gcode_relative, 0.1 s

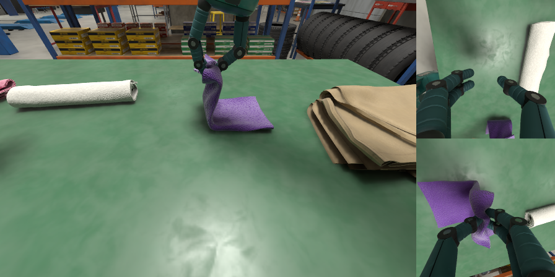R 502 -2 932, 5 24 -97, -5 97 24, 0, tips 0 -12 146, 12 5 147, -12 4 147. L 395 344 980, 2 -3 -100, 100 5 2, 41, tips 0 30 146, 12 -28 147, -12 -28 146. Base. Head 0 43. Camera 191 0 1039, 73 0 -68, 0 -100 0

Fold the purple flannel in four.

T1 G91 G1 X0.5 Y-3.9 Z-1.5 A0.7 B0.0 C0.0 S0.0
